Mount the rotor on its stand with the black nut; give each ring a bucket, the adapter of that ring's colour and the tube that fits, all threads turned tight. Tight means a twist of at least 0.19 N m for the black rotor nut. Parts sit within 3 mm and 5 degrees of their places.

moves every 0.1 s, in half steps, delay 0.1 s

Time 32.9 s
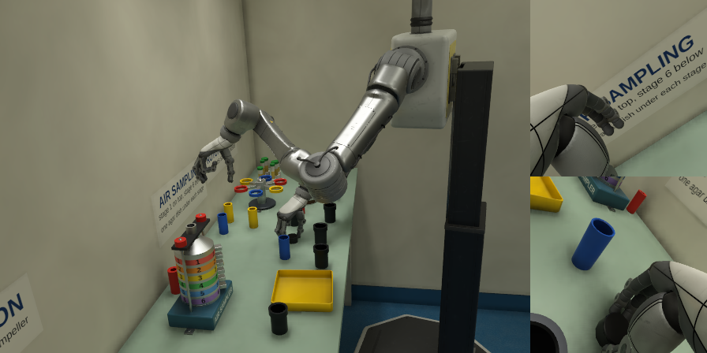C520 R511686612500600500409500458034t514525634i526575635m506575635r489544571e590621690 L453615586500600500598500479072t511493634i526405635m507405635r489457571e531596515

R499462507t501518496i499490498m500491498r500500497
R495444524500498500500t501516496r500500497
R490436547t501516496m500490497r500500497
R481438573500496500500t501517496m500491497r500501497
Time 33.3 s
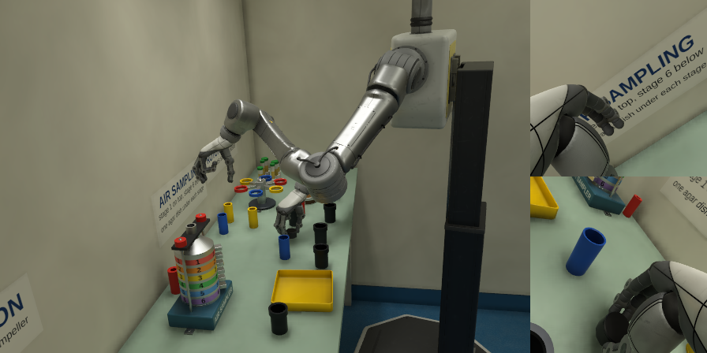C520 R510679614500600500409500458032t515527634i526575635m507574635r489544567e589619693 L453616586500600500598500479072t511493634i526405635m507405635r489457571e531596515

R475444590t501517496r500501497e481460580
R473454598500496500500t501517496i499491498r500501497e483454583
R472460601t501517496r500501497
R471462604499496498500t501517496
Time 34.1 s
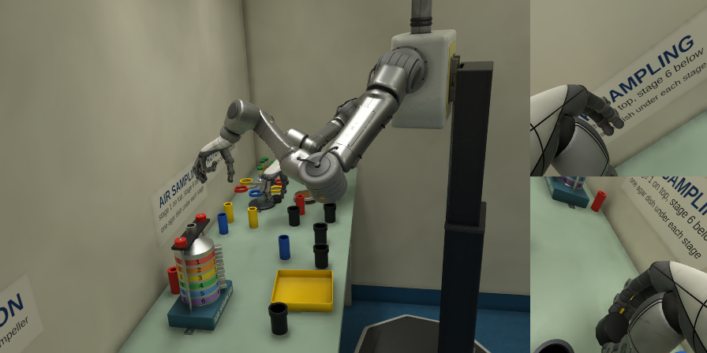C520 R498661652500600500412500453032t515527634i526574635m507574635r489546560e586602724 L453615586500600500598500479072t511493634i526405635m507405635r489457571e531596515

R471462604t501517496
R471462604500498500500t501517496e494434554
R473464603500498500500t501517496
R473466603500496500500t501517496
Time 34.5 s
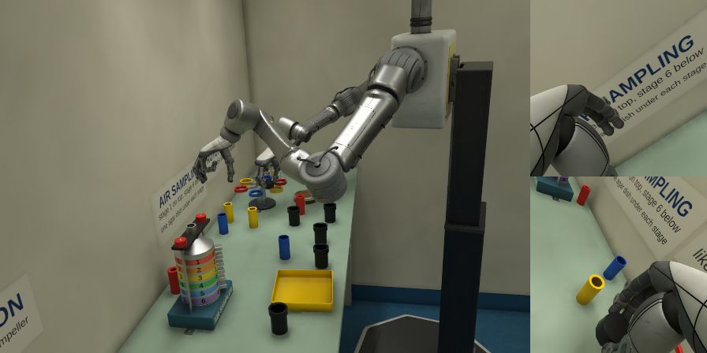C520 R492654673500600500413500452032t515527634i526574635m507574635r489546560e586590737 L453615586500600500598500479072t511493634i526405635m507405635r489457571e531596515

R472472601t501517496
R475486594502498499500t501517496
R479500581502498499500t501517496
R487512551t501517496
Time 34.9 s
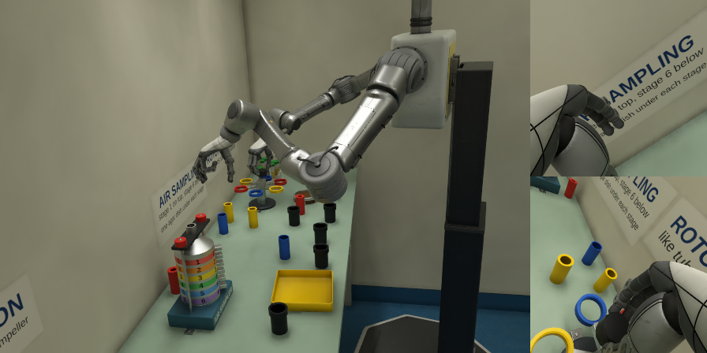C520 R486649694500600500414500450032t515527634i526574635m507574635r489546560e585579744 L453615586500600500598500479072t511493634i526405635m507405635r489457571e531596515

R497520527t501517496
R502516508t501517496
R504506503501500502500t501517496
Rt501517496
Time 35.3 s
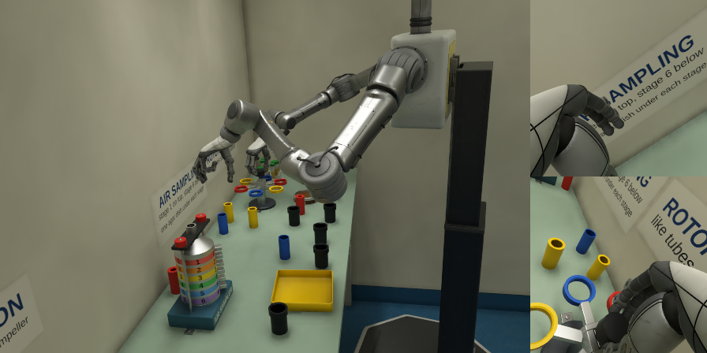C520 R484652701500600500414500449032t515527634i526574635m507574635r489546560e585578744 L453616586500600500598500479072t511493634i526405635m507405635r489457571e531596515

Rt501517496
Rt501517496
Rt501517496
Rt501517496
R503498498t501517496
Rt501517496
Rt501517496
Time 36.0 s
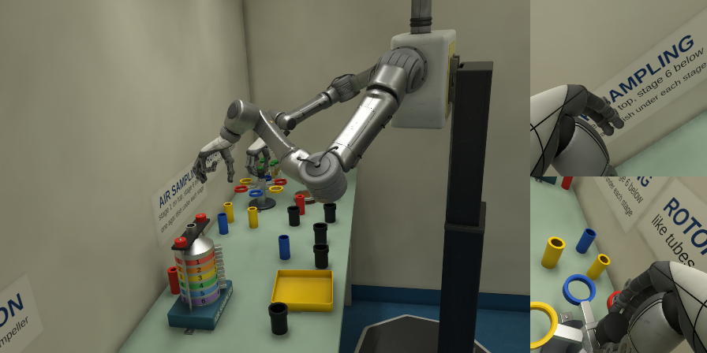C520 R483652701500600500414500449032t515527634i526574635m507574635r489546560e585578744 L453616586500600500598500479072t511493634i526405635m507405635r489457571e531596515

Rt501517496
Rt502517496
Rt502517496
R503500501t502517496
R503504501t502517496
R503508501t502517496
R504510500t502517496
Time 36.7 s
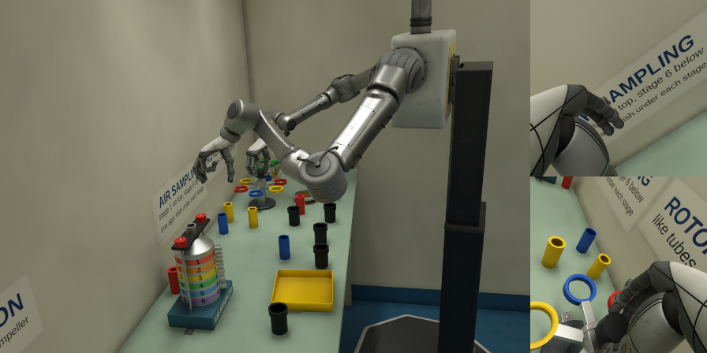C520 R483653701500600500414500449032t515527634i526574635m507574635r489546560e585579744 L453615586500600500598500479072t511493634i526405635m507405635r489457571e531596515

R504510500t502517496
R503508501t502517496
R503510501t502517496
R504510503t502517496
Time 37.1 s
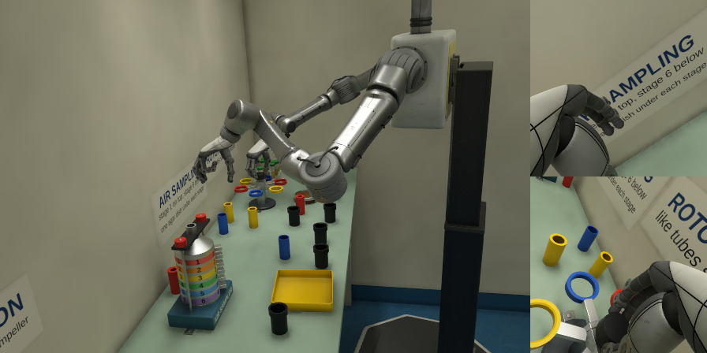C520 R483655701500600500414500449032t515527634i526574635m507574635r489546560e585580743 L453616586500600500598500479072t511493634i526405635m507405635r489457571e531596515

R503510501t502517496
R503508501t502517496
R503498501t502517496
Rt502517496
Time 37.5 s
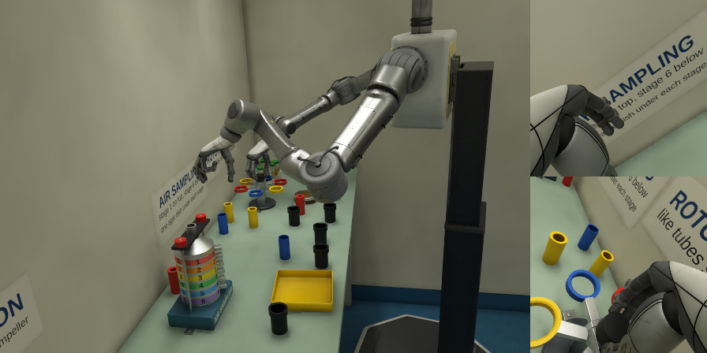C520 R483657701499600500414500449031t515527634i526574635m507574635r489546560e584581742 L453615586500600500598500479072t511493634i526405635m507405635r489457571e531596515

R503498501t502517496
Rt502517496
Rt502517496
Rt502517496
R505498502500506500500t502520494i498490497m499489496
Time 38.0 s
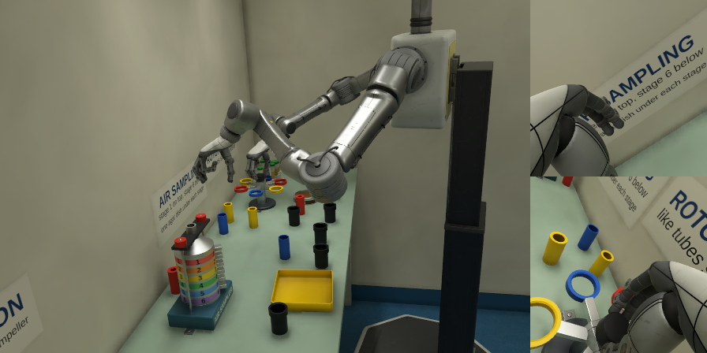C520 R483656701500600500414500449032t515527634i526574635m507574635r489546560e584581743 L453615586500600500598500479072t511493634i526405635m507405635r489457571e531596515

R505500502500536500500t503525492i498488496m499487495
R504500500500570500500t503525492i498487496
R504498500500594500500t503526492
R503498501501608502500t503528491i498485496m500485494
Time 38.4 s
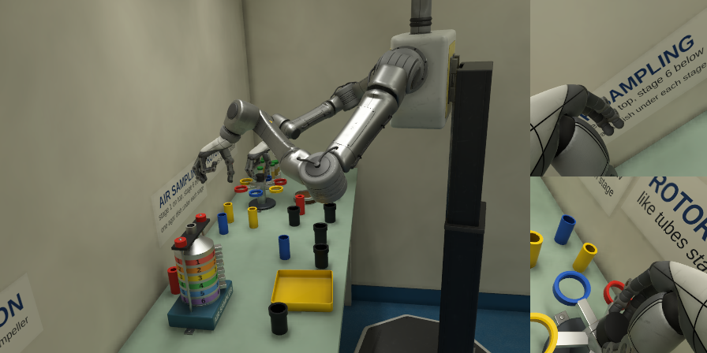C520 R483657701501600500402501479031t515527634i526574635m506574635r489546560e588587741 L453616586500600500598500479072t511493634i526405635m507405635r489457571e531596515

R503498501501614502500t503529490
R503498501501614502500t503529490
R503498501501614502500t503528491i498486496e457542396
R503498501503614501500t503527492m499486495
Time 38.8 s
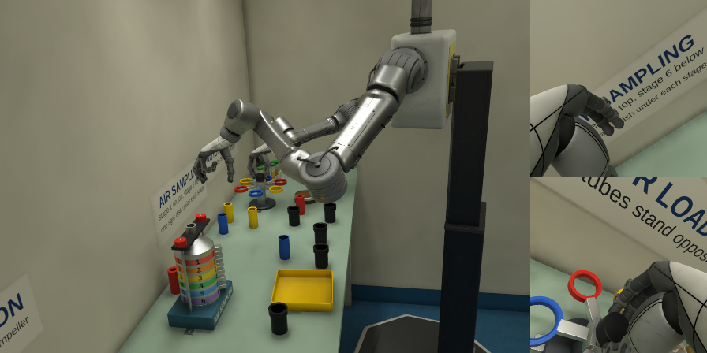C520 R483657701500600499416500555031t515527634i526574635m507574635r489546560e589604725 L453615586500600500598500479072t511493634i526405635m507405635r489457571e531596515

R504498503503614501500t503526492i498487497m499487495
R504498503502614499500t503525492i498488497e423486380
R502498503502614499500t502524493i498490497m500489496
R503500501502612499500t502523494e407432396
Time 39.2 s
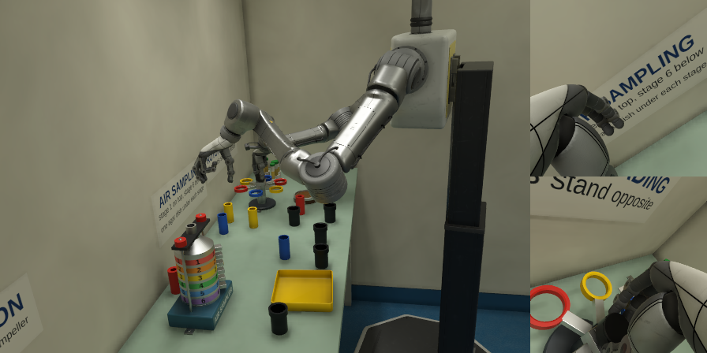C520 R483657701499600499483501598031t515526634i526573635m506573635r489546560e577607703 L453616586500600500598500479072t511493634i526405635m507405635r489457571e531596515

R504498500503586498500t502523494i499491498m500491497e425426428
R505498502503542498500t502524494m500490497
R504498503502512499500t503525493i499490498m500489496
Rt503525493i498489497
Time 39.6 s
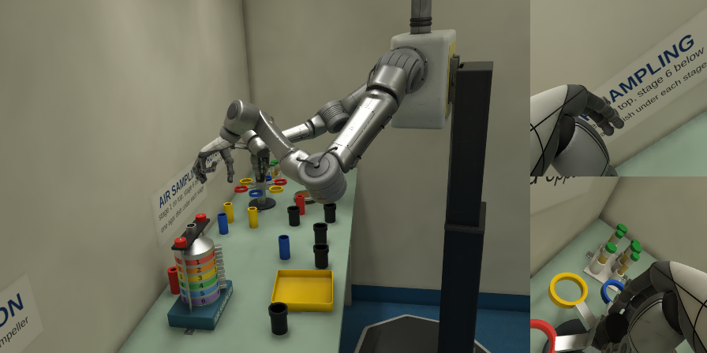C520 R483657701500600501531499595031t515526634i526573635m506573635r489546560e564597688 L453616586500600500598500479072t511493634i526405635m507405635r489457571e530596515

Rt502524493i498490497
R504498503t502522494m500490496
Rt501511498i499496499m500495499
Rt500499500i501500500m500499500
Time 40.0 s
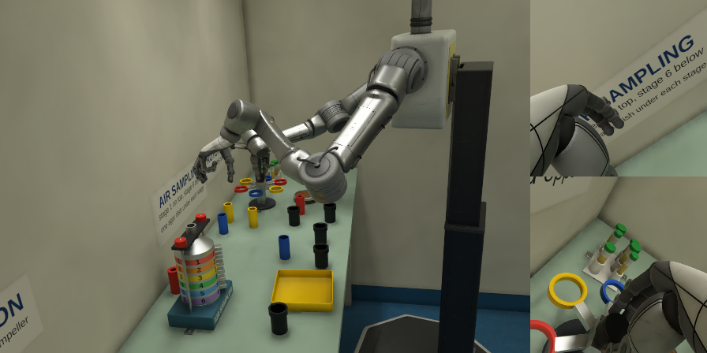C520 R483657701500600501531499595031t515526634i525573635m507573635r489546560e563596688 L453615586500600500598500479072t511493634i526405635m507405635r489457571e531596515

Rm500501500
Ri500501500
Rt500501500m500501500
Rt500499500i500502500m500502500
Rt499497500i500505500m500505500r500499501
Rr500498505
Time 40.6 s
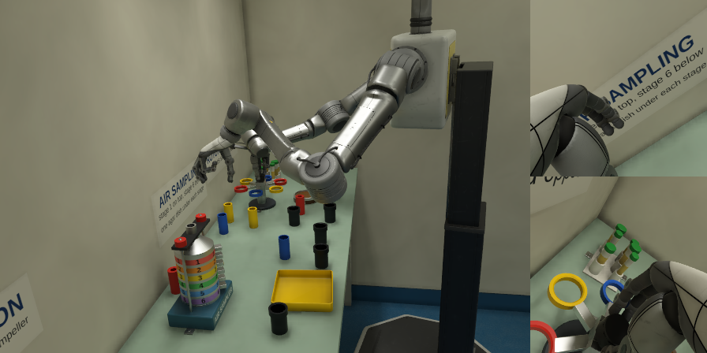C520 R483657701500600501531499595036t514523634i526575635m507575635r489546560e563596688 L453616586500600500598500479072t511493634i526405635m507405635r489457571e531596515

Rr500499506
Rr500499506
R503496501498474501500t500501500i500501500m500501500r500499506e513508536
R503498501500434500500r500499505e543526584
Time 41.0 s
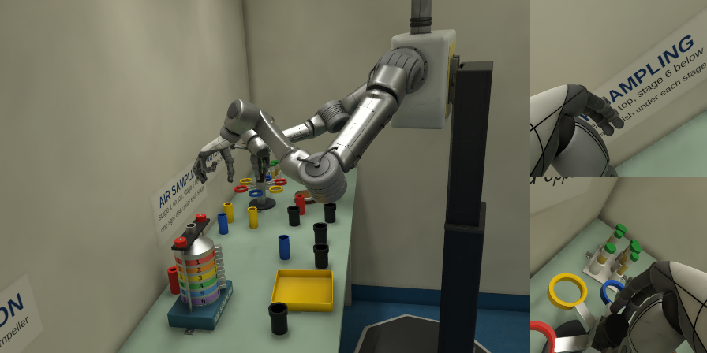C520 R483657701500600501531499595043t514521634i526579635m507579635r489545566e563596688 L453615586500600500598500479072t511493634i526405635m507405635r489457571e531596515

R506500503500404500500
R508500502500394500500
R505498502498394501500
R504498500500394500500
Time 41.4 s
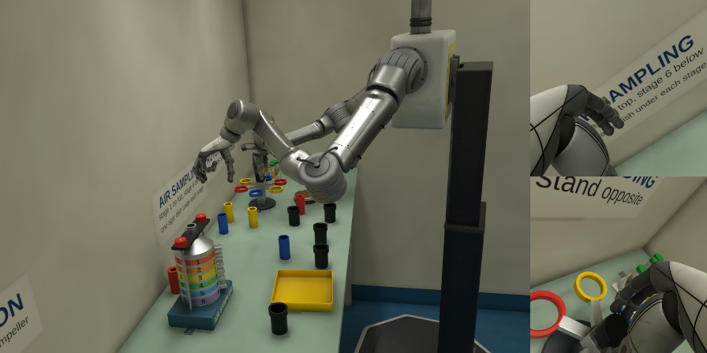C520 R483657701500600501474499597043t514522634i526580635m507580635r489544571e574602708 L453615586500600500598500479072t511493634i526405635m507405635r489457571e531596515

R502498499500394500500
R502498499497394499500e544466595
R503498501497394499500
R504496503498394501500
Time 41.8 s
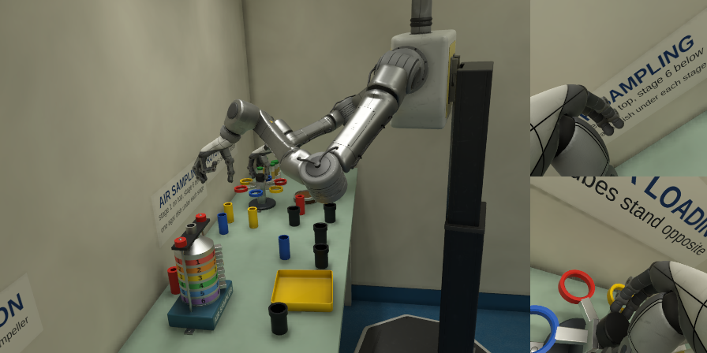C520 R483657701500600501415500553043t514522634i526580635m507580635r489544571e585599727 L453616586500600500598500479072t511493634i526405635m507405635r489457571e531596515

R504496503497394502500e504424569
R504496500496394500500
R502494503497404499500
R500492504498420501500
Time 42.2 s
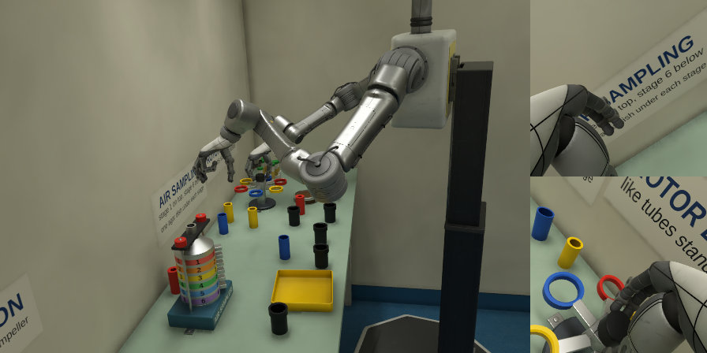C520 R484657700501600501402501480043t514522634i526580635m507580635r489544571e587585742 L453615586500600500598500479072t511493634i526405635m507405635r489457571e531596515

R498492505498430501500
R500494504498432501500
R500492500500430500500e462508462
R503492496499428498500e470548446
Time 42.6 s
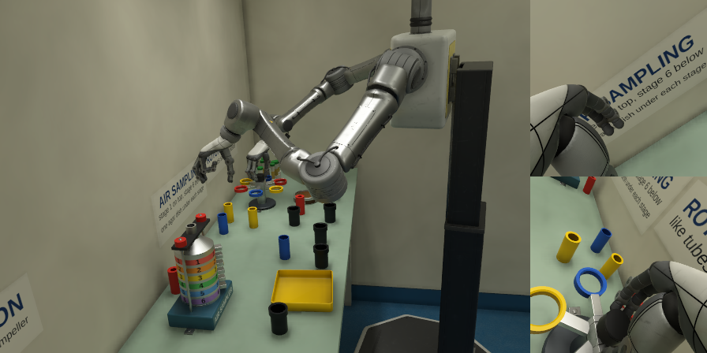C520 R483657702500600501426501433043t514522634i526580635m507580635r489544571e577568743 L453616586500600500598500479072t511493634i526405635m507405635r489457571e531596515

R503496498499422498500e453544425
R503498498499414498500
R504496495499422498500
R506494494499454498500
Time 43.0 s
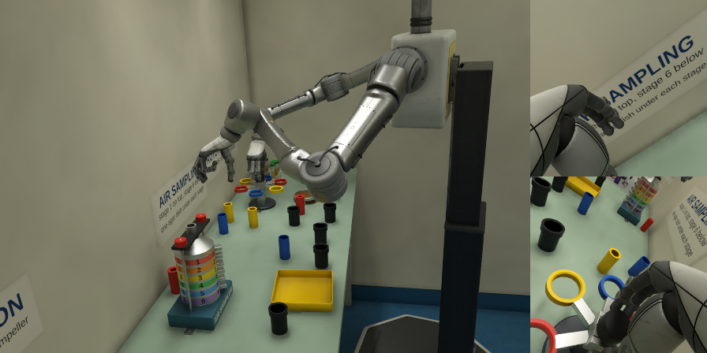C520 R483657702499600501472501404043t514522634i526581635m507580635r489544571e569575730 L453615586500600500598500479072t511493634i526405635m507405635r489457571e531595515

hold
hold
hold
hold
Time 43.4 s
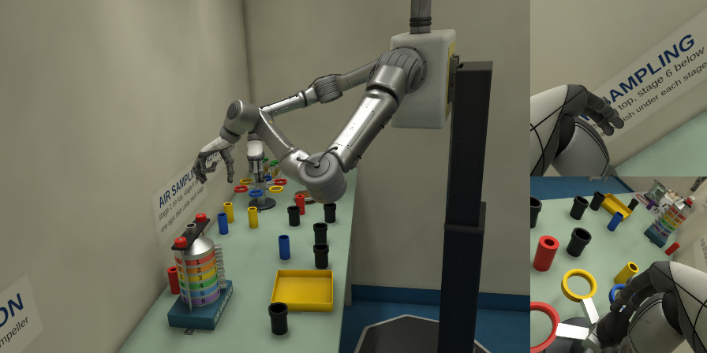C520 R483657701500600500492500400043t514522634i526580635m507580635r489544571e563574722 L453616586500600500598500479072t511493634i526405635m507405635r489457571e531596515

hold
R503496496
hold
hold
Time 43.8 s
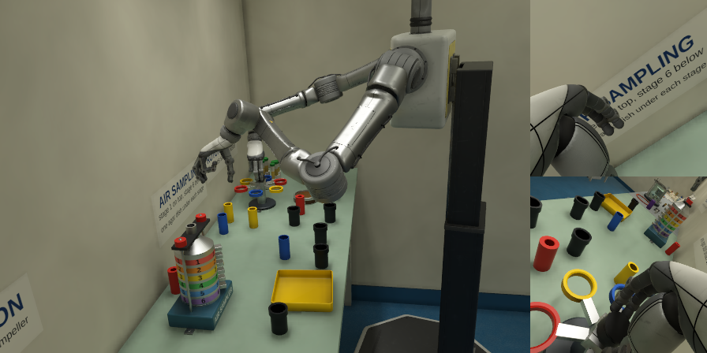C520 R483657701500600501492501400043t514522634i526580635m507580635r489544571e563574722 L453616586500600500598500479072t511493634i526405635m507405635r489457571e531596515

hold
Rt501503500i500498500m500498500
Rt501505500i500495500m500495500
Rt501505500
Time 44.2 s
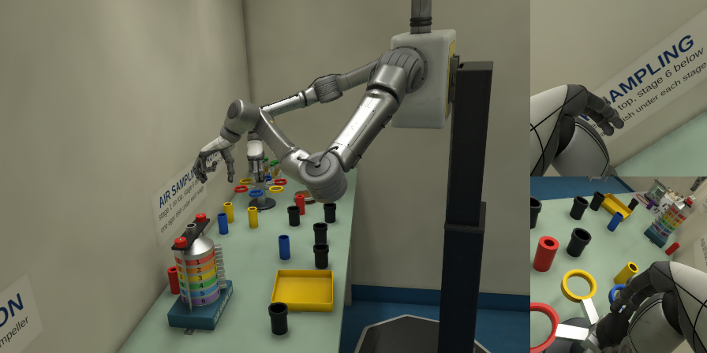C520 R483657701500600501492501400042t514522634i526580635m507580635r489544571e563574722 L453615586500600500598500479072t511493634i526405635m507405635r489457571e531596515

Rt501505500i500495500m500495500
Rt500499500i500495500m500495500
Rt501510498i499496499m500496499
Rt502525493i498490497m500491496r500500497
Rt504536488i498486496m500486494
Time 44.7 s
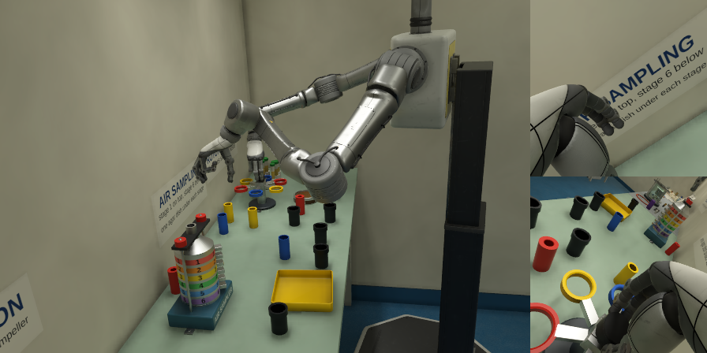C520 R483657701500600501492501400033t514526634i526574635m507574635r489544571e563574722 L453615586500600500598500479072t511493634i526405635m507405635r489457571e531596515

R504498500500514500500t503533488r500500497
R504498500500550500500t503532489i498484496m499485495r500500497
R507496501501578502500t503530490i498485496m499486495r500500497e565500592
R507496501499584503500t503528490i498486496m499487495r500500497
